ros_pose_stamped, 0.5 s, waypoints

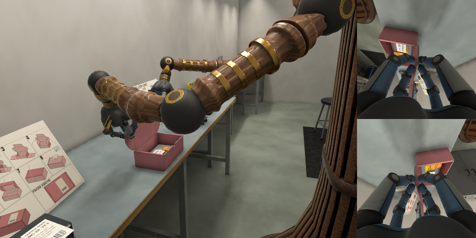R 771 -143 977, 1 51 -86, -59 70 41, 19, tips 0 -18 179, 20 0 179, 0 20 179, -19 0 179. L 769 167 978, 2 -51 -86, 57 71 -41, 16, tips 0 17 180, 19 0 179, 0 -19 179, -17 0 179. Base. Camera 179 1040 1362, 36 -88 -31, -93 -36 -4
right_pose: {position: {x: 0.7714, y: -0.1429, z: 0.9767}, orientation: {x: -0.297, y: 0.918, z: 0.250, w: 0.086}}
right_gripper: {position: 0.0190}
right_thumb: {thumb_x: 0.0000, thumb_y: -0.0184, thumb_z: 0.1788}
right_index: {index_x: 0.0196, index_y: 0.0000, index_z: 0.1792}
right_middle: {middle_x: 0.0003, middle_y: 0.0201, middle_z: 0.1789}
right_ring: {ring_x: -0.0192, ring_y: -0.0002, ring_z: 0.1793}
left_pose: {position: {x: 0.7686, y: 0.1666, z: 0.9781}, orientation: {x: 0.286, y: 0.921, z: -0.250, w: 0.089}}
left_gripper: {position: 0.0163}
left_thumb: {thumb_x: 0.0000, thumb_y: 0.0170, thumb_z: 0.1795}
left_index: {index_x: 0.0189, index_y: 0.0000, index_z: 0.1791}
left_middle: {middle_x: -0.0003, middle_y: -0.0190, middle_z: 0.1792}
left_ring: {ring_x: -0.0167, ring_y: -0.0001, ring_z: 0.1795}
base: {forward: 0.0000, left: 0.0000, turn_left: 0.000}

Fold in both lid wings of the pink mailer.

right_pose: {position: {x: 0.7582, y: -0.1398, z: 0.9762}, orientation: {x: -0.158, y: 0.946, z: 0.243, w: 0.146}}
right_gripper: {position: 0.0162}
right_thumb: {thumb_x: 0.0000, thumb_y: -0.0175, thumb_z: 0.1791}
right_index: {index_x: 0.0089, index_y: 0.0000, index_z: 0.1785}
right_middle: {middle_x: -0.0004, middle_y: 0.0184, middle_z: 0.1792}
right_ring: {ring_x: -0.0086, ring_y: -0.0002, ring_z: 0.1786}
left_pose: {position: {x: 0.7550, y: 0.1633, z: 0.9775}, orientation: {x: 0.148, y: 0.948, z: -0.241, w: 0.148}}
left_gripper: {position: 0.0000}
left_thumb: {thumb_x: 0.0000, thumb_y: 0.0033, thumb_z: 0.1723}
left_index: {index_x: 0.0010, index_y: 0.0000, index_z: 0.1695}
left_middle: {middle_x: -0.0007, middle_y: -0.0008, middle_z: 0.1692}
left_ring: {ring_x: 0.0018, ring_y: -0.0001, ring_z: 0.1690}
base: {forward: -0.0002, left: 0.0001, turn_left: 0.000}
